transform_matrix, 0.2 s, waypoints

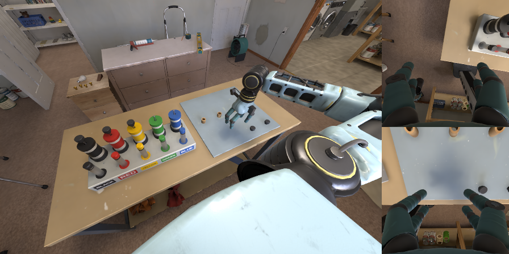R 308 -450 136, 0 0 -100, -17 -99 0, 67, tips 18 -42 131, 19 42 131, -19 42 131, -19 -42 131. L 442 361 324, 0 0 -100, 0 -100 0, 112, tips 19 66 131, 19 -66 131, -19 -66 131, -19 66 131. Base. Head -35 52. Camera 113 -44 591, 50 -36 -79, -58 -81 0
right matrix: 0.985 -0.172 -0.001 0.308 -0.172 -0.985 -0.003 -0.450 0.000 0.003 -1.000 0.136; gripper: 0.067; thumb: 0.018 -0.042 0.131; index: 0.019 0.042 0.131; middle: -0.019 0.042 0.131; ring: -0.019 -0.042 0.131
left matrix: 1.000 0.000 -0.002 0.442 0.000 -1.000 -0.002 0.361 -0.002 0.002 -1.000 0.324; gripper: 0.112; thumb: 0.019 0.066 0.131; index: 0.019 -0.066 0.131; middle: -0.019 -0.066 0.131; ring: -0.019 0.066 0.131
base: 0.000 0.000 0.000
head: -0.619 0.906

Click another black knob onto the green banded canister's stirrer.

right matrix: 0.985 -0.172 -0.004 0.280 -0.172 -0.985 -0.013 -0.508 -0.001 0.014 -1.000 0.107; index: 0.019 0.041 0.131; middle: -0.019 0.041 0.131
left matrix: 1.000 0.000 -0.003 0.442 0.000 -1.000 -0.002 0.361 -0.003 0.002 -1.000 0.323
